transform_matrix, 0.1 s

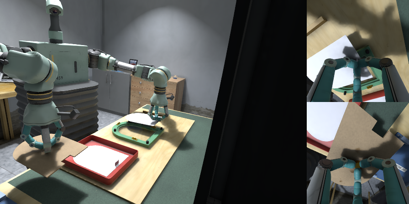R 475 -316 123, 0 0 -100, 14 -99 0, 12, tips 0 -15 132, 13 6 132, -12 6 133. L 552 211 73, -1 1 -100, 99 15 -1, 0, tips 0 8 132, 6 -5 131, -5 -5 132. Base. Camera 984 -554 443, -50 82 -30, 84 54 8
right matrix: 0.991 0.137 -0.002 0.475 0.137 -0.991 0.004 -0.316 -0.001 -0.004 -1.000 0.123; gripper: 0.012; thumb: 0.000 -0.015 0.132; index: 0.013 0.006 0.132; middle: -0.012 0.006 0.133
left matrix: -0.149 0.989 -0.007 0.552 0.989 0.149 0.006 0.211 0.007 -0.006 -1.000 0.073; gripper: 0.000; thumb: 0.000 0.008 0.132; index: 0.006 -0.005 0.131; middle: -0.005 -0.005 0.132
base: 0.000 0.000 0.000

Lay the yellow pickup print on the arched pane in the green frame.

right matrix: 0.991 0.137 -0.002 0.474 0.137 -0.991 0.005 -0.316 -0.001 -0.005 -1.000 0.123; gripper: 0.000; thumb: 0.000 -0.006 0.126; index: 0.001 0.001 0.125; middle: 0.001 0.000 0.122
left matrix: -0.142 0.990 -0.006 0.569 0.990 0.142 0.004 0.145 0.005 -0.005 -1.000 0.067; gripper: 0.001; thumb: 0.000 -0.006 0.122; index: -0.009 0.005 0.117; middle: 0.010 0.005 0.116
